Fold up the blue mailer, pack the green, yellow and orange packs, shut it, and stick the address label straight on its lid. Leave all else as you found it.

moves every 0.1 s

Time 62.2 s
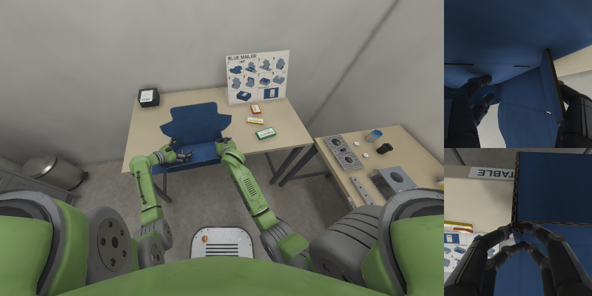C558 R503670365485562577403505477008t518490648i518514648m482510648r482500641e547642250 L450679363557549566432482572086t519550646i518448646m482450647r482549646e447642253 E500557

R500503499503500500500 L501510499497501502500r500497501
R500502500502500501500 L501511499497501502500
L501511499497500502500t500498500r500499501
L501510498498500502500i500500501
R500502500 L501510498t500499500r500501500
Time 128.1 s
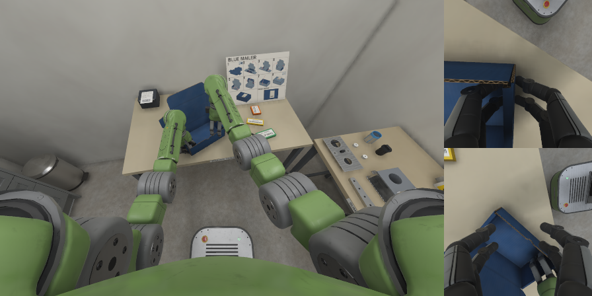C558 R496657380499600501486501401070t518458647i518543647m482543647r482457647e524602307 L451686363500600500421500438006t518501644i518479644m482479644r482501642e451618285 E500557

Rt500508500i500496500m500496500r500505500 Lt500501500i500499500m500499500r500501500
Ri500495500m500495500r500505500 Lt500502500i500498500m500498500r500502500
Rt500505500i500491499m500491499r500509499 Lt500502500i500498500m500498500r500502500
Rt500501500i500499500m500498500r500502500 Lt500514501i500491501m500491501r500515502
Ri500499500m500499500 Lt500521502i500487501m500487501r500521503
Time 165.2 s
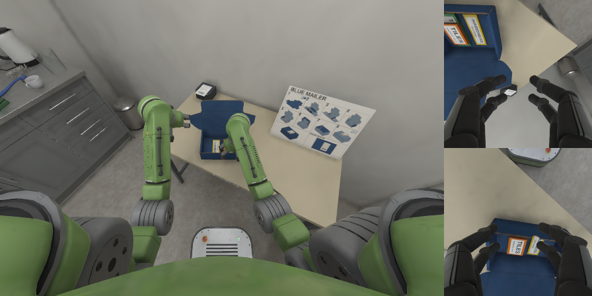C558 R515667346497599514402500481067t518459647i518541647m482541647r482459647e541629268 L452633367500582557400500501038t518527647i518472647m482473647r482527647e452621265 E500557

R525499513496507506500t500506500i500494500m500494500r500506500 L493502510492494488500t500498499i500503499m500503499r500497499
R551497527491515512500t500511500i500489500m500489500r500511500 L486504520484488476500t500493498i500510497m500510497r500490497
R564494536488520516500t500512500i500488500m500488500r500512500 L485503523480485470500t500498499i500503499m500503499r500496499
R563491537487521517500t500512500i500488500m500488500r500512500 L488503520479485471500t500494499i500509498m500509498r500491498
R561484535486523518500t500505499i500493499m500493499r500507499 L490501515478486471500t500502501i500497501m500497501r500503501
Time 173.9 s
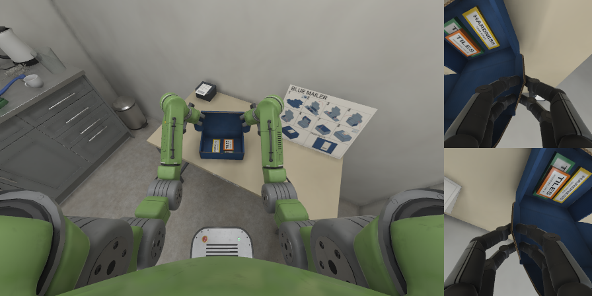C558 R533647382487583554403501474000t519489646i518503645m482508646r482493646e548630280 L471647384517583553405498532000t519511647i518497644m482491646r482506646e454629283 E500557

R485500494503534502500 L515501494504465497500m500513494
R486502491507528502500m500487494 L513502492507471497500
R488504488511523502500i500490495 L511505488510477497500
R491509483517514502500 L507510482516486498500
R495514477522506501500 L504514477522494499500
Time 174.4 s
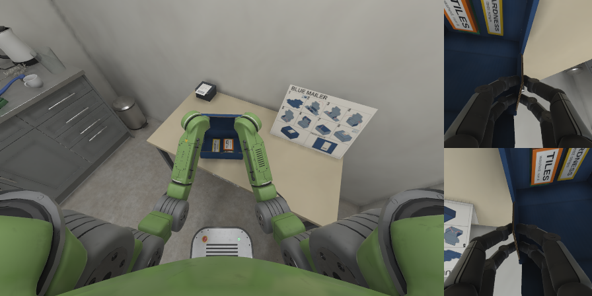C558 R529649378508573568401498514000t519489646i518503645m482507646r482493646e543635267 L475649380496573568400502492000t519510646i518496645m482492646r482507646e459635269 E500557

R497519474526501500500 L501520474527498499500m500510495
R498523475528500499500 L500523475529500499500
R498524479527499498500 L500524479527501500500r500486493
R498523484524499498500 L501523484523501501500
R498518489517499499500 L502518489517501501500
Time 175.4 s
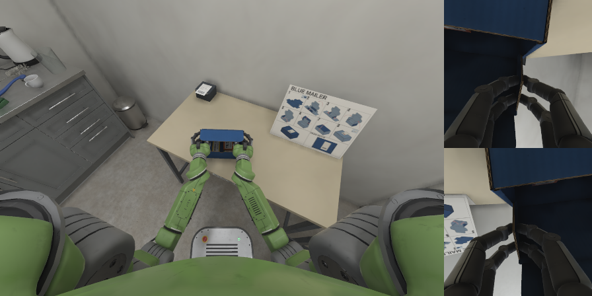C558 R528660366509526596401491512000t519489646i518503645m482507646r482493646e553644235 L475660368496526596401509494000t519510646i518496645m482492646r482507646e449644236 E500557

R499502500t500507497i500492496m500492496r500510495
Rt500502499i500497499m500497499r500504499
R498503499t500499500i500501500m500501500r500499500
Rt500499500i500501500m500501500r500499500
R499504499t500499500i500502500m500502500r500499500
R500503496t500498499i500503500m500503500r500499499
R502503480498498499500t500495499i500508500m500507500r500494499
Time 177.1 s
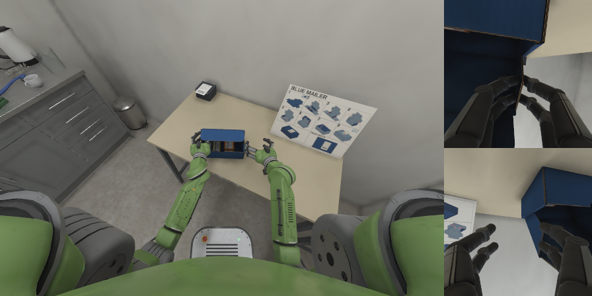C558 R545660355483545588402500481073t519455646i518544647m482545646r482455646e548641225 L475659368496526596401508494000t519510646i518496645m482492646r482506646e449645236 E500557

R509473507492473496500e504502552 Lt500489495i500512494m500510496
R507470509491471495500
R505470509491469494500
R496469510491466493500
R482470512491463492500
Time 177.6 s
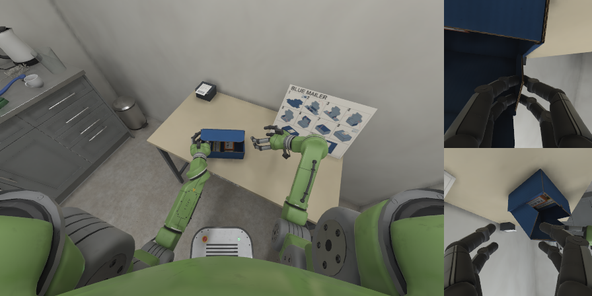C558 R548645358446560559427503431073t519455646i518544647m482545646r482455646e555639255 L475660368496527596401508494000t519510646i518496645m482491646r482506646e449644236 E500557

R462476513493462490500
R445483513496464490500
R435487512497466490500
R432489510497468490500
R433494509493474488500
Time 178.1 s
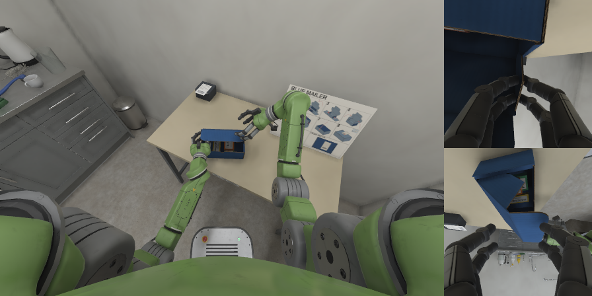C558 R521637363435575514483504402073t519455646i518544647m482545646r482455646e554624285 L475660368496526596401508494000t519510646i518496645m482491646r482506646e449644236 E500557

R433501509487481486500
R433510508480490483500
R439516505477498482500
R461512501485501487500
R486504499495502494500
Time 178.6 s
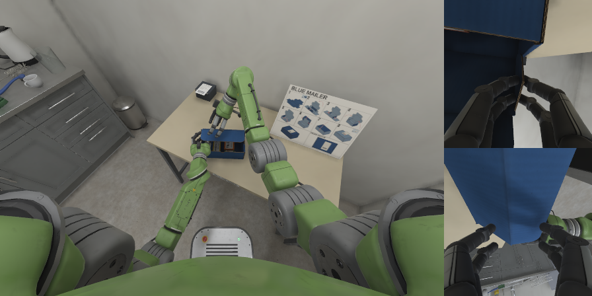C558 R491642366457587478499475403073t519455646i518544647m482545646r482455646e536603306 L476660367496526596401508494000t519510646i518496645m482491646r482505646e449644235 E500557

hold
hold
hold
hold
R500501500
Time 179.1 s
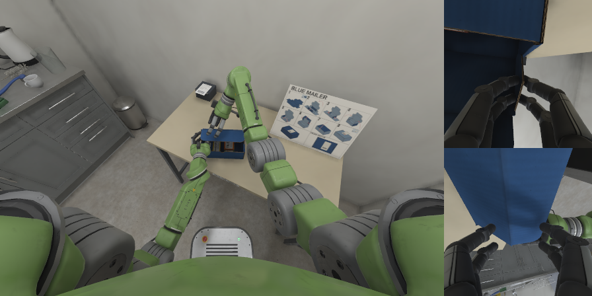C558 R491642366457588478497475403073t519455646i518544647m482545646r482455646e535604306 L475660368496526596401508494000t519510646i518496645m482491646r482505646e449644235 E500557

Lt500488494m501512495r501489495
R501500500
hold
hold
hold
R501500499498500500500 L500501499t500494498i500506498m500506498r500495498
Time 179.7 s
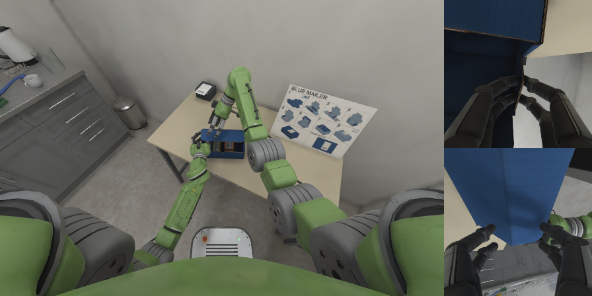C558 R491642366457588478497475403073t519455646i518544647m482545646r482455646e535604306 L475660368496526596401508494000t519510646i518496645m482491646r482505646e449644235 E500557

R502501498497500500500 Lt500501500i500501500m500501500r500499500
R502501498497500500500 L500502498i500499500m500499500r500501500
R502501499497500501500 Lt500501500i500498500m500498500r500502500
R502501499497500501500 Lt500501499i500498499r500502499
R503502498497501500500 L500500495t500502500i500497500m500497500r500503500
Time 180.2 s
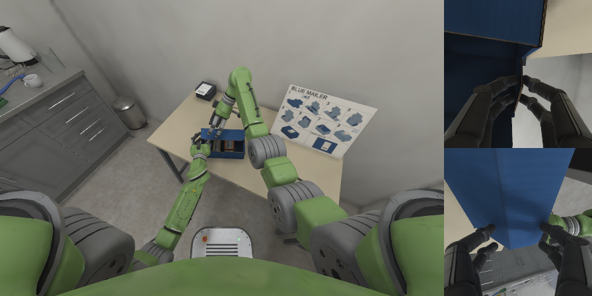C558 R492643366457586473497469405073t519455646i518544646m482545646r482455646e535602308 L475661367496527596401508494003t519512647i518494645m482488647r482508646e449644235 E500557

L498501479499501501500t500509500i500489501m500492500r500511500
R501500498499500500500 L494502464498503502500t500514500i500483501m500487500r500516501
L487502470496506502500t500517500i500479501m500483500r500520501
L482501485495508502500t500517500i500479501m500481500r500520501
R500499499 L480500497495509503500t500517500i500479501m500481500r500520500
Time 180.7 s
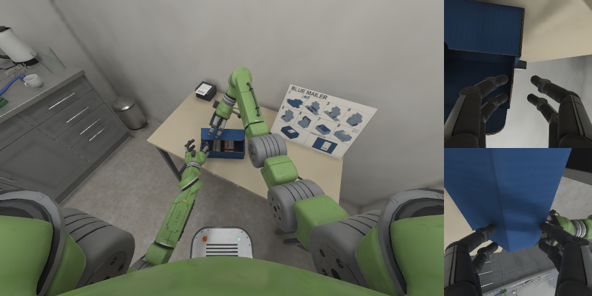C558 R492644366457586472497467406074t519455646i518545646m482545646r482455646e536601309 L471662356503532595400506501043t519531647i518472646m482471647r482528647e446642224 E500557

L479500501494509503500t500514500i500483500m500484500r500517500
L477500503492509503500
L475501507490509501500
L473504520484505494500t500501500
L472508534477500488500
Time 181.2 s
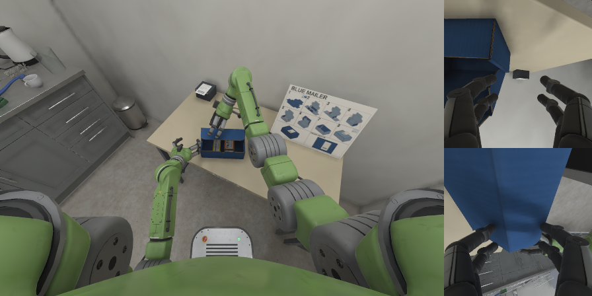C558 R492644366457586472497467406074t519455646i518545646m482545646r482455646e536601309 L458664360516548586401507514073t519545647i518456646m482456647r482545647e452642229 E500557

L478513543471495483500
L486516545467491480500
Re500498501 L496518542466489480500e485483590
L502518538466489480500
L506519535467490480500
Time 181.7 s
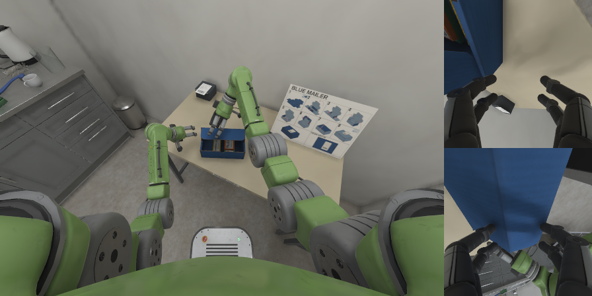C558 R492643365457586472497467406074t519455646i518545646m482545646r482455646e536600308 L452672380527578557408539490073t519545647i518456646m482455647r482545647e447635272 E500557

L506517533470490481500
L509515532475492485500
L512512531482494490500
L519508523489496494500
Re500504503 L528506510e502477522
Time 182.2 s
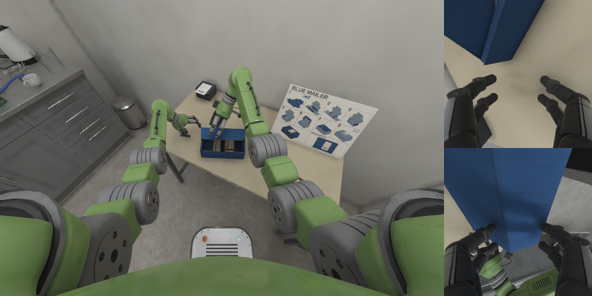C559 R492643365457586472497467406074t519455646i518545646m482545646r482455646e536600307 L459681397545586523426551456073t519545647i518456646m482455647r482545647e442611306 E500557

L527504501e512492507
L516502498e508497502
Le502497502
L501500498
Rt500501501
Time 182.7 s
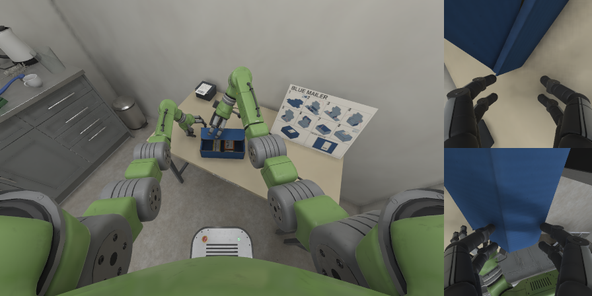C558 R492643365457586472497467406074t519455646i518545646m482545646r482455646e536602308 L466683398545586523426550456073t519545647i518456646m482455647r482545647e445610308 E500557

R501499501499500500500 L504499497
R502499504498500500500 L510500493
R502503501503501500500 L513501490
R501509494512501500500 L510500490
R500513489518500499500 L505499492
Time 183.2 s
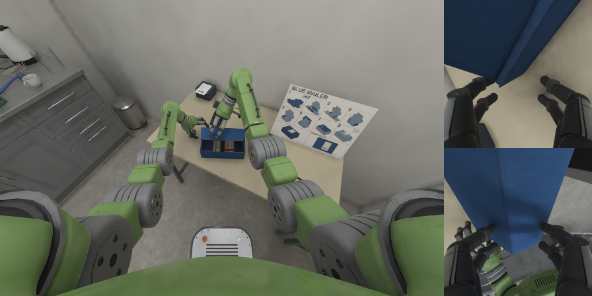C559 R492645366457587477496473404074t519455647i518545646m482545646r482455646e536605305 L470684395544587523426550456073t519545647i518456646m482455647r482545647e447614304 E500557

R500514488520499499500 L502498494
R501516492520500500500t500500499 L501499496
R501520499520500500500
R501522507516500500500t500499499
R501522513
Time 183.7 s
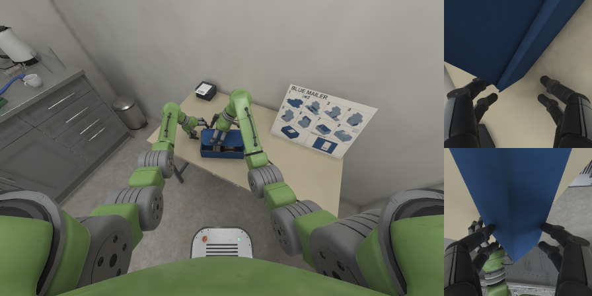C558 R492654366458590507496506400075t519455646i518546646m482545646r482455646e537623291 L470683395545586523426550456073t519545647i518456646m482455647r482545647e447615304 E500557

R501521516500500500500 L500499499
R501518518495500500500
R501515512495500500500t500501501i500496501
R501513502i500494501
R501512494502500500500i500493501
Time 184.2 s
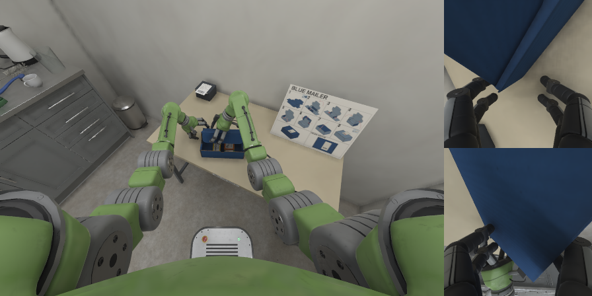C558 R493662372458591502497501400080t518453646i518549646m482546646r482455646e537620296 L470684394545586523426550456074t519545647i518455646m482455647r482545647e447615303 E500557

R500512491504500500500i500496500m500498500r500502500
R500513489505500500500t500507500i500492500m500491500r500508500
R500513488505500500500t500510500i500491500m500490500r500510500
R500512489503500500500t501510500i500492500m500492500
Rt501511500
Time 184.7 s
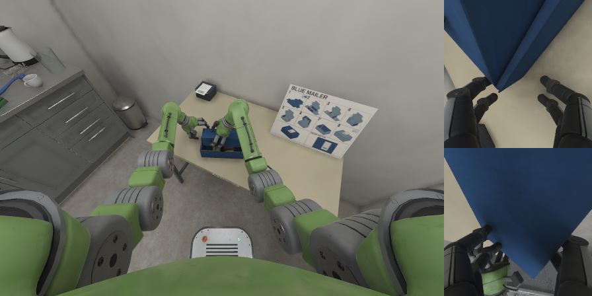C558 R492666369458590513497512401079t518449646i518545647m482542647r482463646e538627289 L470683394545586523426550456074t519545647i518455647m482455647r482545647e447615304 E500557

Ri500497500m500495500r500500499
hold
Rt501510500i500499500m500497500r500498500
Rt500505501m500498500r500499501
R501506496496501500500t500501500i500499500m500500499r500500501
R500506496493501500500t500499500i500501500m500501500r500501500
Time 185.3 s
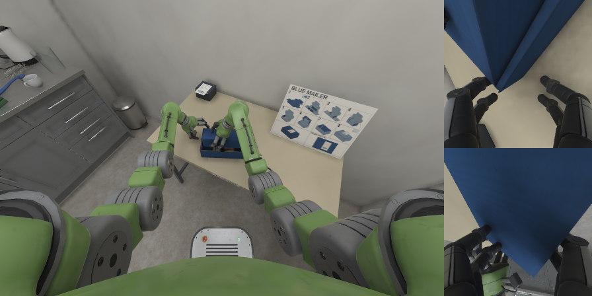C558 R492667369458590513497512401082t517447646i518546647m482543647r482462647e538627288 L470683394545586523426550456074t519545647i518455647m482455647r482545647e447615304 E500557

R500505495490500501500i500501500m500501500r500499500
R500504495488500501500t501499500i500501500m500501500r500499500 L498493501
R501505495488500501500t501500501i500501500m500501500r500498500 L492482504
R501506494488500500500t501496501i500506500m500509500r500488500 L486474504
R500507494489500500500t501494502i500508500m500512500r500482500 L481473501
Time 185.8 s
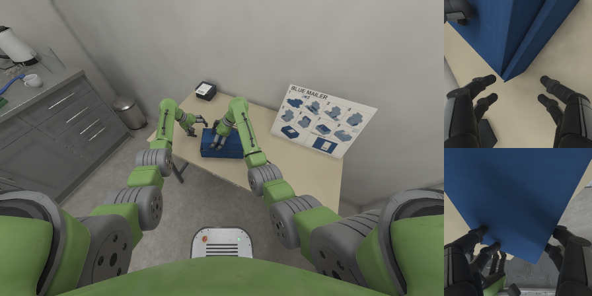C558 R492667368458591499496498400094t517442645i518551647m482549647r482458647e537623294 L467677396544586524426550456074t519545647i518455646m482455647r482545647e446613305 E500557

R500508495490500500500r500485500 L478476496
R500509496491500501500t502497501i500503500m500504500 L476479492
R501508497493500501500t502500501e500493508 L475482489e489503494
R501506497t502500500m500498500 L475482489e489502494
R501507496 L480486491e491499496
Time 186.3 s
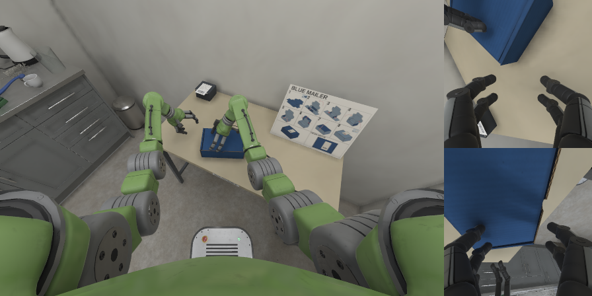C558 R492669367457590491496489401105t518437647i518558647m482558647r482444647e537620298 L454667392545586524426550456074t519545647i518455646m482455647r482545647e441614301 E500557

Rm500499500 L490493496e495497499
Le499498501
Rt502502501
Rt502502501
Rt502502501
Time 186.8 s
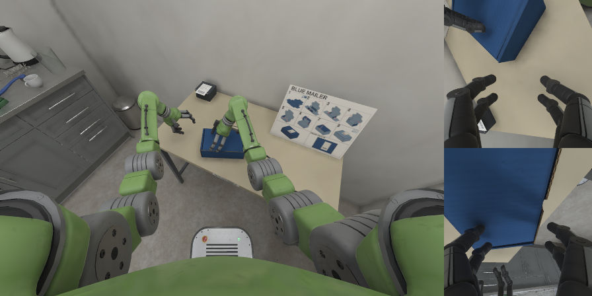C558 R492669367457590492497489401105t518437646i518558647m482557647r482443647e537620297 L452665391545586523426550456074t519545647i518455646m482455647r482545647e439614301 E500557

Rt502503501
L501499500
hold
Rt502504501 L502500501
L501500500
hold
R501503496496501500500t503505501
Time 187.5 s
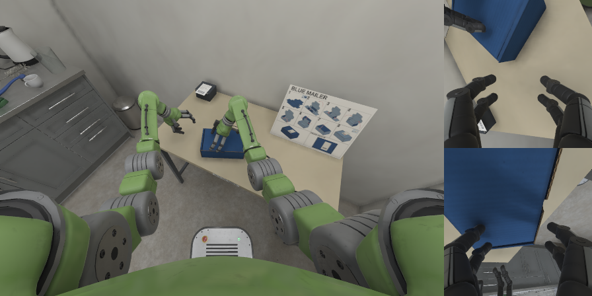C558 R492669367457590492497489401104t518437646i518558647m482557647r482443647e537620297 L452665392545586523426550456074t519545647i518455646m482455647r482545647e440613301 E500557

R501483497495504501500
R505463498493509501500
R519461504490521502500t499502500
R535477507487531502500e518496503
R546492510486536500500t498502500e522500501
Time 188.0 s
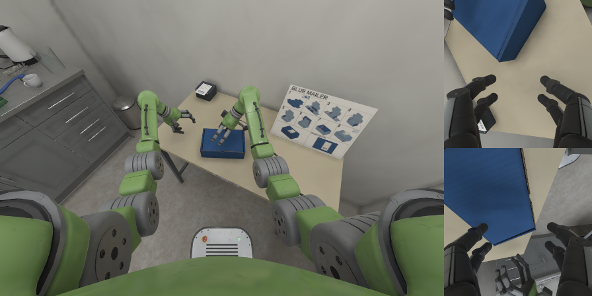C558 R502657368453588493464474410100t519442647i518558647m482557647r482443647e541617297 L452665391545586523426550456074t519545647i518455646m482455647r482545647e440613300 E500557

R547500511487535497500e519500500
R532502507492523497500t499501500e512499501
hold
hold
hold
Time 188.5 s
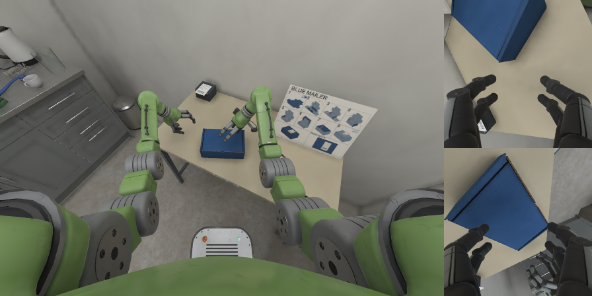C558 R512658371454589497441467426098t518443647i518558647m482557647r482443647e546618297 L452666391545586523426550456074t519545647i518455646m482455647r482545647e439614300 E500557

hold
R501499498500500500500
B502500498
B508502492
B517504483
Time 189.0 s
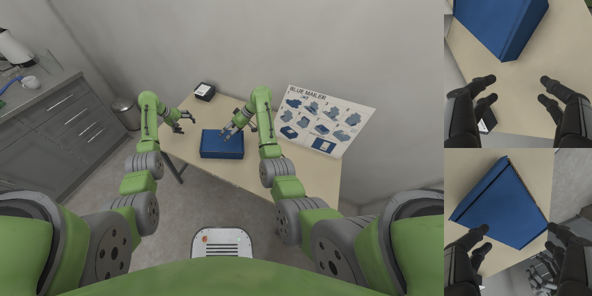C558 R512658372454589498441468426098t518443647i518558647m482557647r482443647e546618298 L452665392545586524426550456074t519545647i518455646m482455647r482545647e439614301 E500557

B527506473
B536507466
R500502503 B542508460
B547509456
B549509453
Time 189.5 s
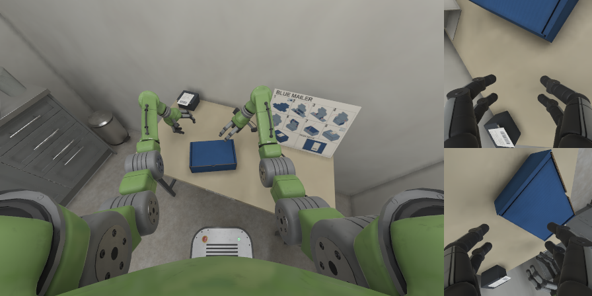C559 R512658371454589497441467426098t518443647i518558647m482557647r482443647e546618295 L452666391545586523426550456074t519545647i518455646m482455647r482545647e439613297 E500557

B549509452
B547509453
B544509457
B539508462
L501499498 B531506469
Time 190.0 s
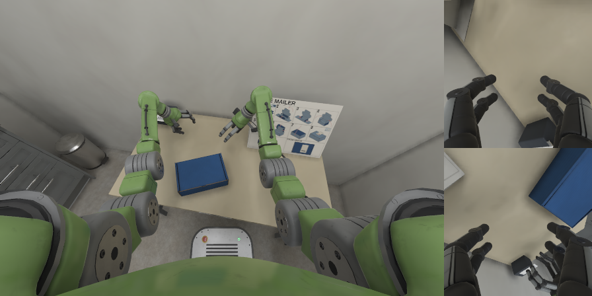C559 R512658371454589497441467426098t518443647i518558647m482557647r482443647e546618295 L452666391545586523426550456074t519545647i518455646m482455647r482545647e439614297 E500557

B523504477
B514503486
hold
hold
hold
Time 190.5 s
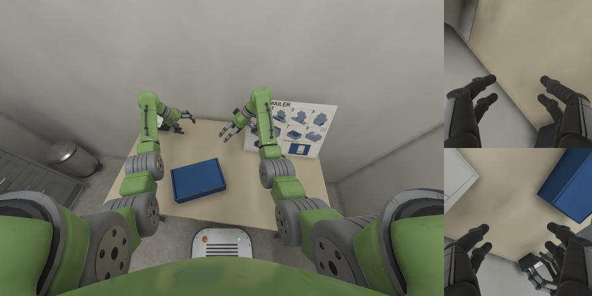C559 R512658370454589497441467426098t518443647i518558647m482557647r482443647e546619296 L452666390545586523426550456074t519545647i518455646m482455647r482545647e439614299 E500557

hold
hold
hold
hold
hold
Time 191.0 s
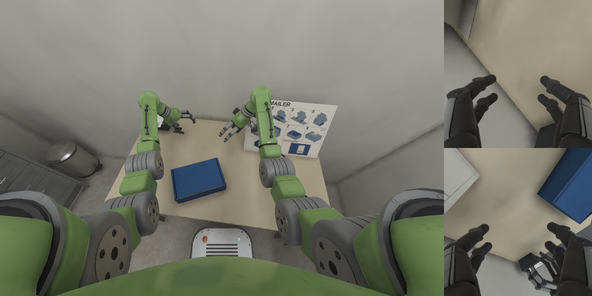C559 R512658371454589497441467426098t518443647i518558647m482557647r482443647e546618297 L452666391545586523426550456074t519545647i518455646m482455647r482545647e439614300 E500557

hold
hold
L477499495506486496500t500499500i500501500m500501500r500499500
L453499493512473493500t500493500i500507500m500507500r500494500
L439499489515467491500t500488500i500512500m500512500r500489500
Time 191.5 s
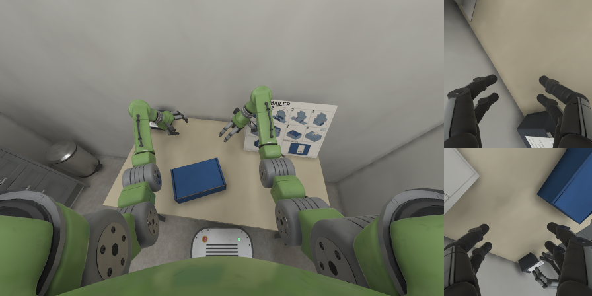C559 R512658371454589497441467426098t518443647i518558647m482557647r482443647e546618297 L442666390543582538437557447071t519543647i518457646m482457647r482543647e437620292 E500557

L436496490515467491500t500488500i500512500m500512500r500488500
L435497490514468492500t500488500i500512500m500512500r500488500
L436496491513469493500t500488500i500512500m500512500r500487500
L437496491513470493500t500488500i500512500m500512500r500487500
L441496492512472494500t500495500i500512500m500511500r500488500
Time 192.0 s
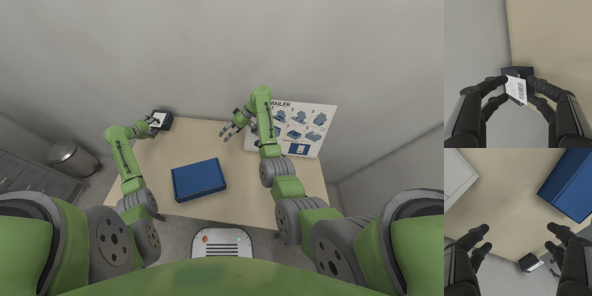C558 R512658371454589497441468426098t518443647i518558647m482557647r482443647e546618297 L405663387519561577484579441029t519522647i518477647m482477647r482523647e433631274 E500557

L462497494508482496500t500495500i500505500m500506500r500494500
L485498497t500499500m500502500
Lt500493498i500507498m500508497r500492497
Lt500498500i500502500m500502500r500498500
L502501500t500496499i500506498m500506498r500493498
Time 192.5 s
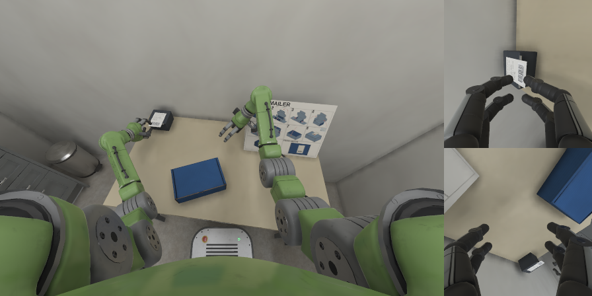C558 R512658371454589497441468426098t518443647i518558647m482557647r482443647e546618297 L398663387511557581492582443016t519516646i518484646m482485646r482515646e433632270 E500557

L502513503505500500500t500501501i500499501m500498501r500502501
L502526508510500499500
L502532512511500498500
L501527516511500499500
L502519521507500499500r500501500
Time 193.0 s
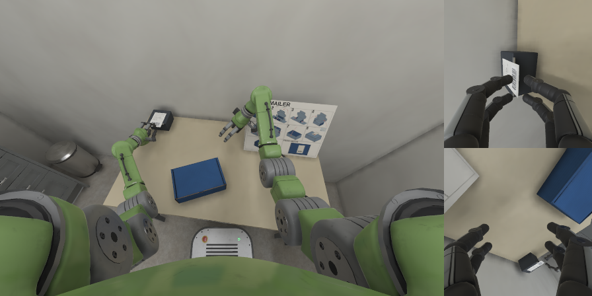C558 R512658371454589497441468426098t518443647i518558647m482557647r482443647e546618298 L399674392513545588494589455018t519517647i518483647m482483646r482516647e432635272 E500557

L504510524503500500500
L504503521
L503501513
L502499506
hold
